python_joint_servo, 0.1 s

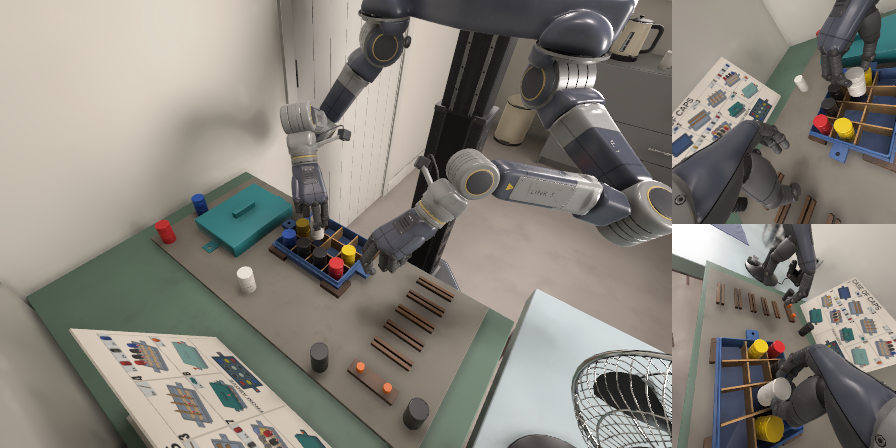R joints 46 36 -61 105 50 -84 -21, 462 -111 120, 0 1 -100, 61 79 0, 27, tips 15 25 124, 24 67 125, 6 68 125, -10 43 56, -22 42 51. L joints 48 67 -85 105 56 -65 20, 495 104 150, 0 0 -100, -82 58 0, 52, tips 14 -13 124, 24 -80 125, 6 -80 125, -10 -40 66, -22 -39 59. Torso joints 599. Base. Camera 888 269 656, -57 -43 -70, -62 79 2
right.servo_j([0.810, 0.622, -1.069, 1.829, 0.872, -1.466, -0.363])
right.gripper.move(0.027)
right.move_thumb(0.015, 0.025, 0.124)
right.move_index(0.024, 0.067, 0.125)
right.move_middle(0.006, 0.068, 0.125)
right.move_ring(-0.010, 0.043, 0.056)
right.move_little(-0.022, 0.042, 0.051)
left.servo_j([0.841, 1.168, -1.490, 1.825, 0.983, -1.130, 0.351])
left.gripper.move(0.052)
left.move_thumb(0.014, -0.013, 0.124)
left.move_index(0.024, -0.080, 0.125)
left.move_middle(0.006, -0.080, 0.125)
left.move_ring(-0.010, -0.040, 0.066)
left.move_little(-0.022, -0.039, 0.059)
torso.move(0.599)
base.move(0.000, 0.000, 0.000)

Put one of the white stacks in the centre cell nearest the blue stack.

right.servo_j([0.824, 0.606, -1.071, 1.824, 0.875, -1.453, -0.385])
right.gripper.move(0.012)
right.move_thumb(0.016, 0.037, 0.121)
right.move_index(0.023, 0.061, 0.124)
right.move_middle(0.006, 0.061, 0.123)
right.move_ring(-0.011, 0.042, 0.056)
right.move_little(-0.021, 0.042, 0.051)
left.servo_j([0.840, 1.168, -1.490, 1.825, 0.982, -1.131, 0.352])
left.move_thumb(0.015, -0.013, 0.124)
left.move_little(-0.021, -0.040, 0.058)
